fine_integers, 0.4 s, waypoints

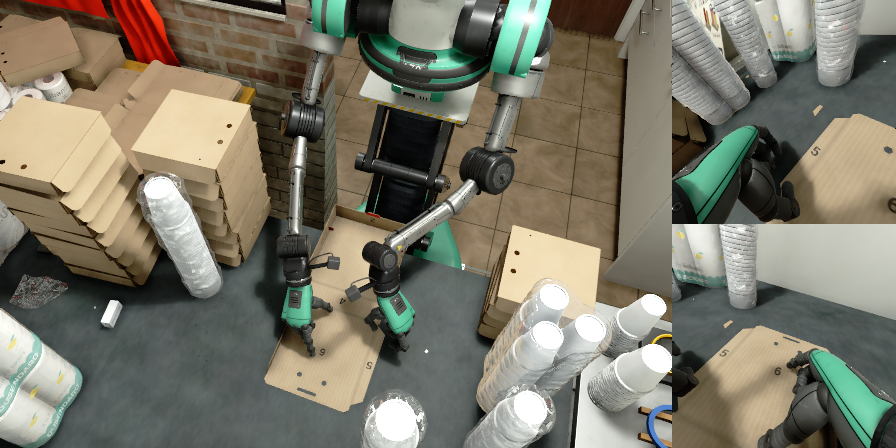R 623 -38 18, -2 42 -91, 100 1 -1, 71, tips 16 -12 123, 15 105 124, 6 44 74, -10 40 66, -21 39 60. L 598 105 35, 22 -22 -95, -39 -91 13, 24, tips 16 -20 106, 16 -74 107, 6 -44 74, -10 -40 66, -21 -39 60. Base. Camera 1053 185 1192, -51 -21 -83, -35 94 -2
62340,-3770,1773,-19661,-19894,-4182,7129,1565,-1181,12258,1542,10541,12369,623,4355,7420,-984,4010,6625,-2123,3895,5965,59847,10510,3492,28816,-5658,3827,2388,1586,-2005,10628,1636,-7419,10746,629,-4366,7393,-985,-4042,6604,-2131,-3904,5956,0,0,0

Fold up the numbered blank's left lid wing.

62336,-3719,508,-19664,-19886,-4193,7125,1559,-1186,12255,1566,10542,12330,622,4354,7410,-1005,4015,6502,-2072,3900,5953,59824,10515,3521,28834,-5749,3991,2376,1590,-1983,10635,1595,-7429,10746,630,-4364,7338,-989,-4056,6605,-2092,-3904,6030,-1,-5,-3
